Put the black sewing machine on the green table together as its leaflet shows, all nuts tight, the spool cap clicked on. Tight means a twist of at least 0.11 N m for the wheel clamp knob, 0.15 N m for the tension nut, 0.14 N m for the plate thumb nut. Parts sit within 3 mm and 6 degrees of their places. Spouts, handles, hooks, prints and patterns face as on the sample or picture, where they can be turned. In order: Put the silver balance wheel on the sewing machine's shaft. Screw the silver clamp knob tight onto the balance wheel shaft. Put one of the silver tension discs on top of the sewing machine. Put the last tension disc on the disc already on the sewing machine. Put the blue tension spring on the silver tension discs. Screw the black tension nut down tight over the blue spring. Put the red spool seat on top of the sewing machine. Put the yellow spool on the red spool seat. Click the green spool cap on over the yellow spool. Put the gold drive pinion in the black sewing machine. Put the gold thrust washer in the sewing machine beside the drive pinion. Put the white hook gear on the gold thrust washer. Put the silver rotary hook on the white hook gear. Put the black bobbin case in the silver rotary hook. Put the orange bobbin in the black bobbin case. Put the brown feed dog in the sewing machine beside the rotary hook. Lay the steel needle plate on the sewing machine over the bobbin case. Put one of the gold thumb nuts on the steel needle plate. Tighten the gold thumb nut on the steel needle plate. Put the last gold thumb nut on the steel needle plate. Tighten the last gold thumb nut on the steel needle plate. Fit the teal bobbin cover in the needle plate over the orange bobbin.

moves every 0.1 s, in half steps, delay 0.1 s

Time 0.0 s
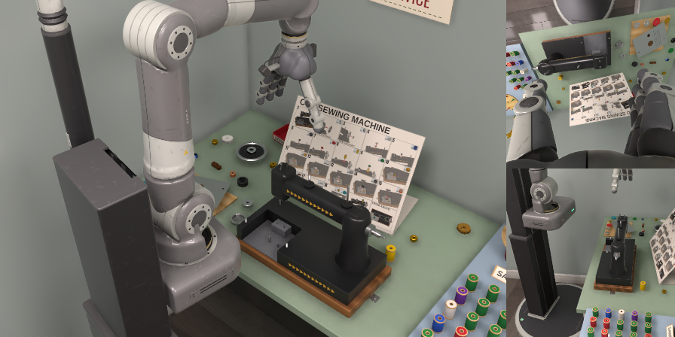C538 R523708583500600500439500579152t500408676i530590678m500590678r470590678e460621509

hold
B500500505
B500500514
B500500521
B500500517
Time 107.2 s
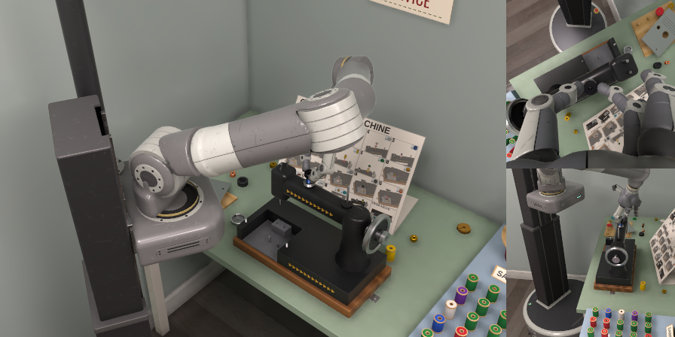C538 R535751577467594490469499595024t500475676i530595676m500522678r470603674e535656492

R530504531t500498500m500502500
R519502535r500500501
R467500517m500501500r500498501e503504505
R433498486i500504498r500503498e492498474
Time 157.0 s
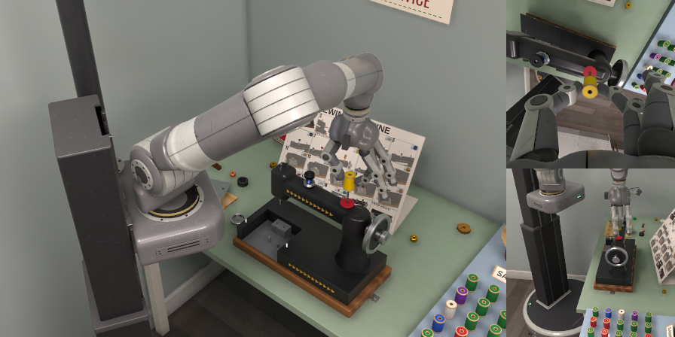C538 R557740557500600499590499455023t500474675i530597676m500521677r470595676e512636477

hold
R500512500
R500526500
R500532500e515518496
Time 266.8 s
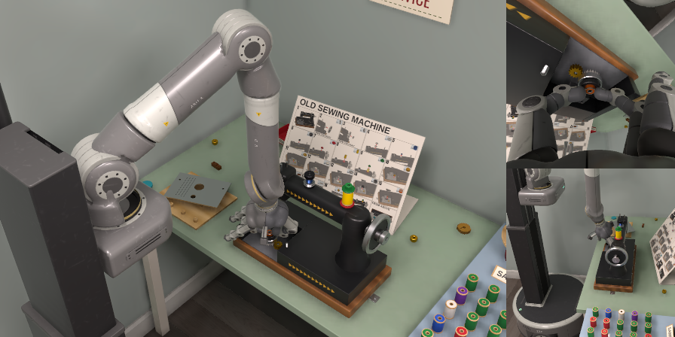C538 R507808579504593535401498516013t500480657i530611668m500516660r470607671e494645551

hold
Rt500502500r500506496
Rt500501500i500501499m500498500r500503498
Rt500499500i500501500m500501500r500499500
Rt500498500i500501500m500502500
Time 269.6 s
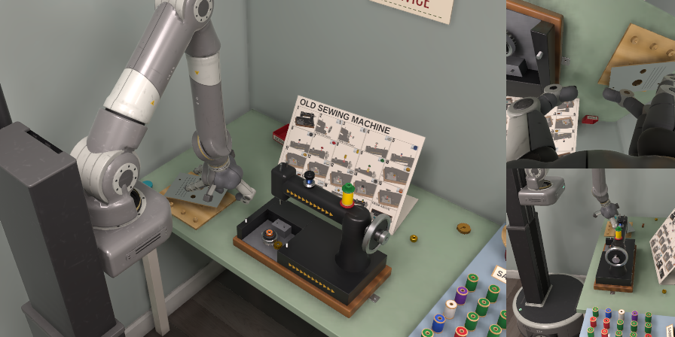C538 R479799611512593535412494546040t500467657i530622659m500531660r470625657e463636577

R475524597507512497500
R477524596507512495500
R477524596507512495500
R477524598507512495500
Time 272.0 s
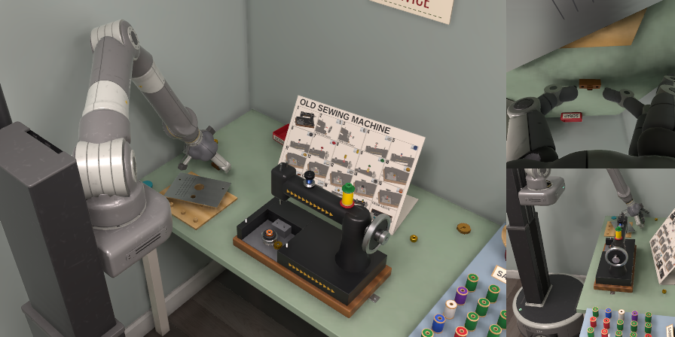C538 R465822678532586540429494570040t500467657i530622659m500531660r470625657e414676610

hold
R500502500
Ri500502498
hold
Rt500505500m500496500
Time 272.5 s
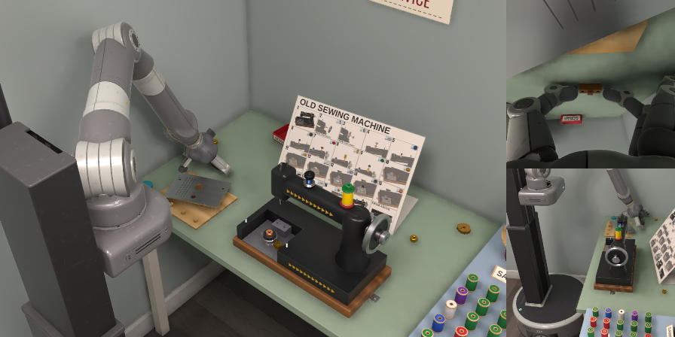C538 R465824678532586541429493570040t500467657i530623659m500531660r470625657e415678610

Rm500495500
Rt500505500m500495500
Rt500500501m500495500
Rt500499500i500501499m500498499r500499501
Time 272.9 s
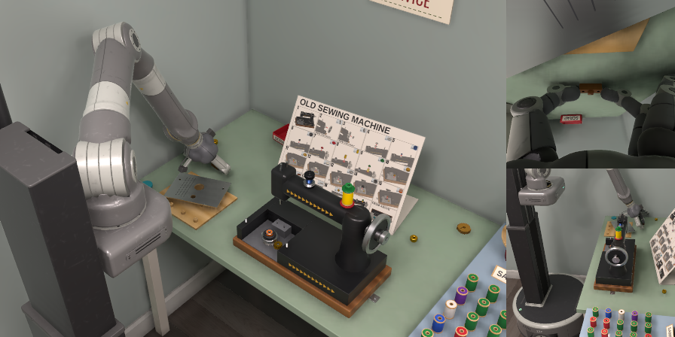C538 R465824678532586541429493570033t500471658i530622659m500527660r470625657e415678610

Rt500501499i500498502m500496498r500493506
Ri500495504m500497498
Rt500504499i500494505m500496499r500492506
Ri500493506r500492506
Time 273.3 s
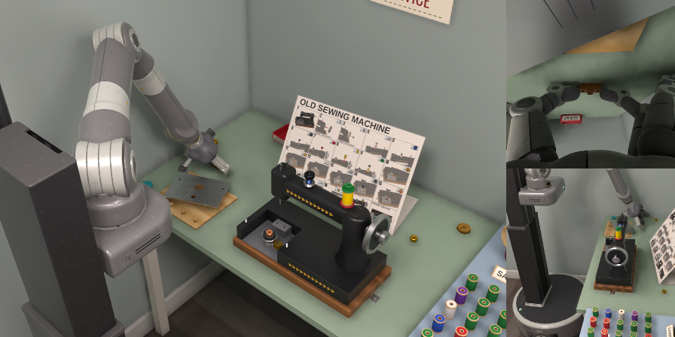C538 R465823678532585541429493570031t500470658i530620662m500525659r470619662e415678610

Ri500493505r500492506
Rt500503499m500496499r500492505
R502500498i500494505r500492505
R502484498t500503499i500492506m500495499r500493504
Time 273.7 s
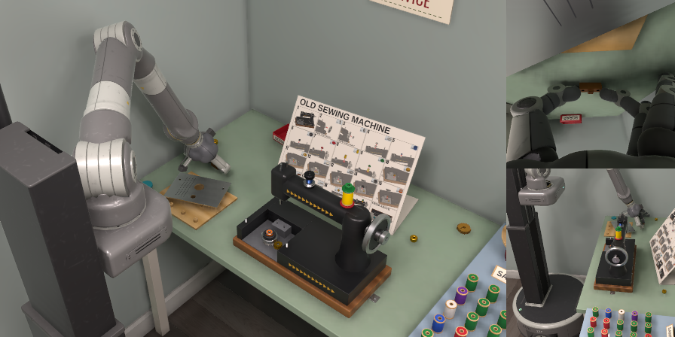C538 R465823678532585541429492570030t500472658i530617664m500525660r470609669e416678610

R503466492m500495498r500493504
R509460471
R517462446498502500500t500502499i500501499m500497499r500501500e523446485
R526468425i500503498r500505497e541442482
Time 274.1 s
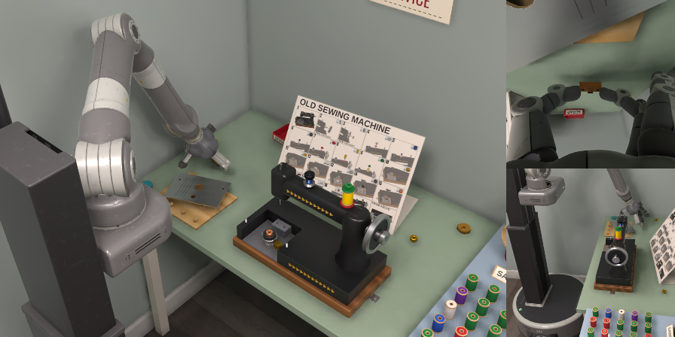C538 R466816673532586540429493570030t500472658i530610669m500525660r470602673e416671609

R530474414498500502500r500506496e552442478
R531476406496500501500t500503499m500496498e559446475
R531476406i500502498r500501499e561450473
R531476408498500502500i500501499m500495498r500499501e559454471
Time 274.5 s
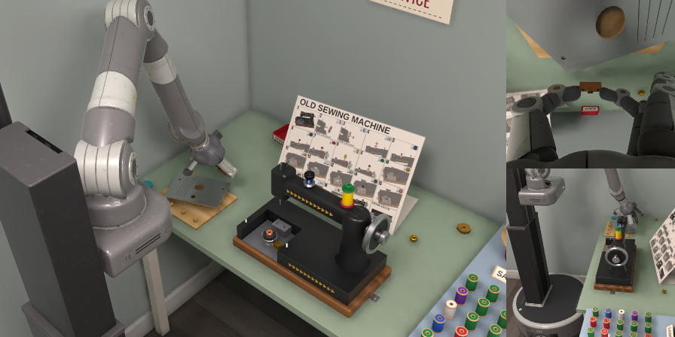C538 R473810654532586539430494571030t500472658i530613667m500525660r470607669e427659604

R531478406497500504500t500504499i500500499r500496502
R533478406i500501499r500495503
R533478406498502502500i500502499r500495503
R533478406i500503498
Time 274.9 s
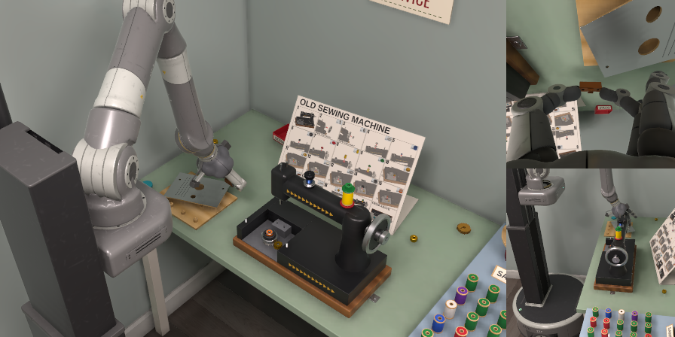C538 R480805633531587538430494571030t500472658i530608670m500525660r470603672e441649597

R533478406498500502500
R535480406497500504500
R537480407497500504500
R542482411499498504500
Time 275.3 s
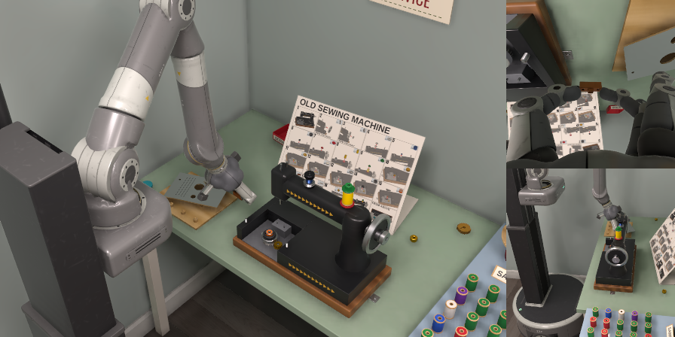C538 R487800611529588536430494571030t500472658i530611668m500525660r470601673e453642588

R550486415
R560496424500496500500
R566506438502492498500
R566516456505492497500
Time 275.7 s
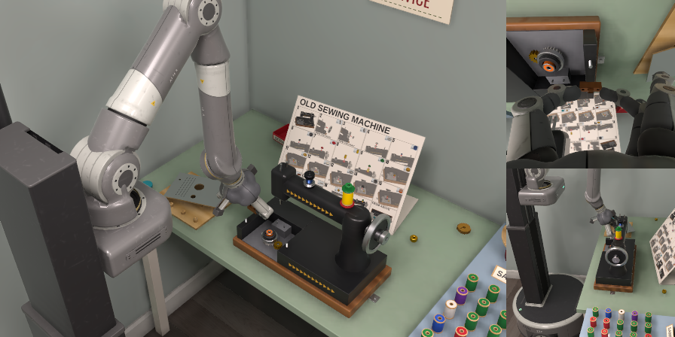C538 R499798594527589538428493569030t500472658i530611668m500525660r470601673e468639576

R560520469505494495500
R551520484503494494500
R540518492503494494500t500502499i500501499m500496499r500501499
R529514496503496496500i500503498r500504498e528520488
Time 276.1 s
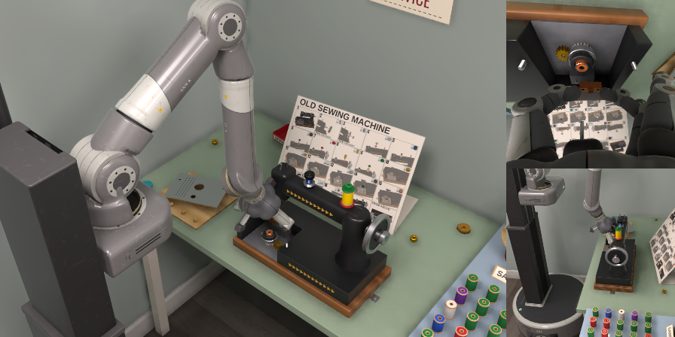C538 R511803588528586542424493565030t500472658i530611668m500525660r470601673e480645570

R521510497502498498500r500506497
R510504500r500506496
R504500501i500502498r500504497
hold
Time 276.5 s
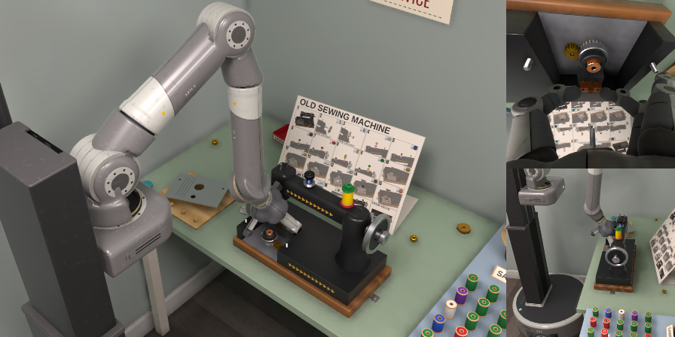C538 R515805587528585544423493563030t500472658i530614666m500525661r470607670e485648568

hold
hold
Ri500505496r500502499
hold
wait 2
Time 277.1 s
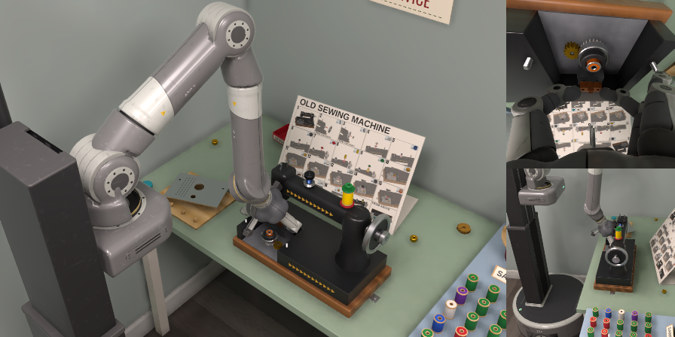C538 R515804587529585544423493563030t500472658i530612668m500525661r470611667e485648568

R501500504500498500500
R501502506
R503504507
R503506507
R502508502
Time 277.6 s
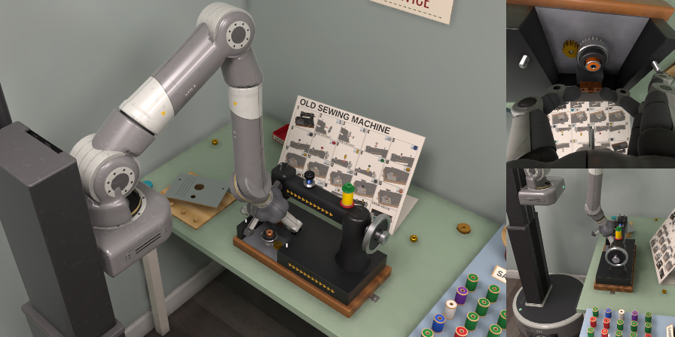C538 R516805589528585544422493563030t500472658i530612668m500525661r470611667e485648569

R500510500
R500510500
R500508500
hold
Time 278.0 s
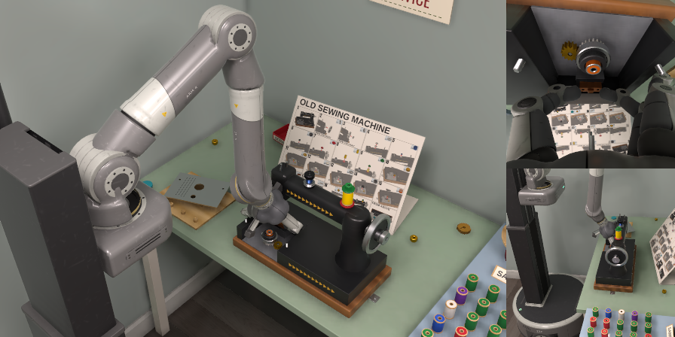C538 R516807589528585544422493563030t500472658i530612668m500525661r470611667e486650570

R500502498
hold
R500500500
hold
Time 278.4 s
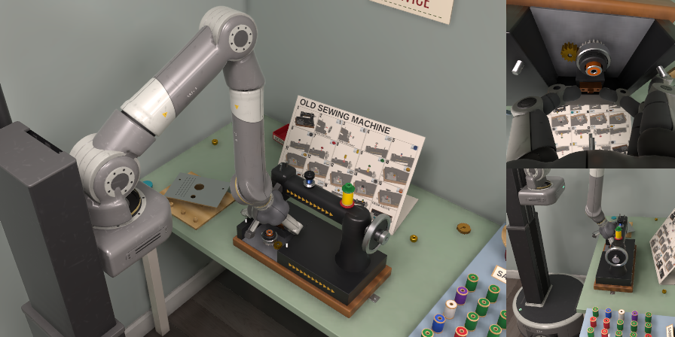C538 R516807589528585544422493563030t500472658i530612667m500525661r470611667e486651570

Rm500496498r500499501
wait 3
Ri500503498m500497498
Rt500501500i500502499m500499500
Rt500499500i500501500m500501500
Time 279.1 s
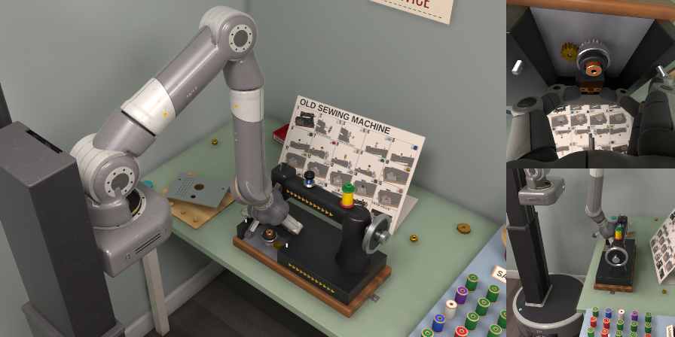C538 R516807589528585544422494563030t500472658i530612667m500525661r470610668e486651570

Rt500498500m500502500
Ri500499501
Rt500498500
Rt500499500m500501500
